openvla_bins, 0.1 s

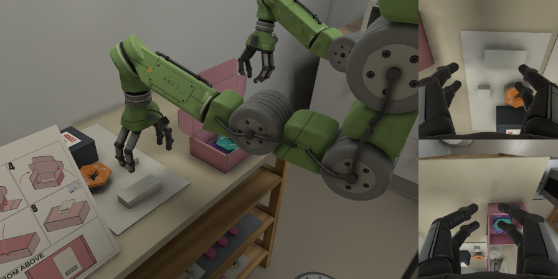R 150 -215 1096, -18 90 41, 74 39 -54, 34, tips 18 -25 146, 18 25 146, -18 25 147, -18 -25 146. L -161 35 820, 0 82 57, -66 43 -61, 104, tips 18 60 147, 18 -59 147, -18 -60 147, -18 60 147. Base. Camera 603, 1 -82 -57

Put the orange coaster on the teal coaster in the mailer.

128 128 128 128 128 128 69 128 128 128 128 128 128 128 128 128 128 128 128 109 128 129 128 128 128 211 128 128 128 128 128 128 128 128 128 128 128 128 128 128 128
